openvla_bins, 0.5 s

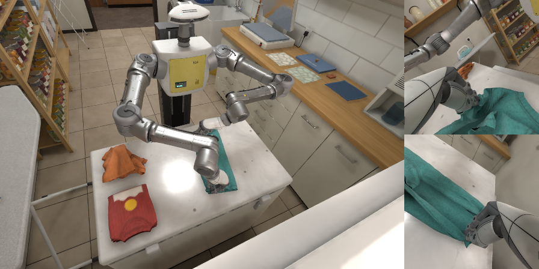R 40 231 851, -34 66 67, 92 9 38, 0, tips 18 45 134, 26 54 136, 7 53 136, -11 52 132. L -4 9 985, -36 66 65, 91 10 40, 0, tips 18 -46 134, 26 -52 135, 7 -56 137, -11 -51 132. Base. Camera 829, 9 -66 -74

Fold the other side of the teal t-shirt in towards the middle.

130 132 134 126 120 135 1 128 128 128 128 128 128 128 128 128 128 128 128 142 140 147 127 122 134 0 128 128 128 128 128 128 128 128 128 128 128 128 128 128 128
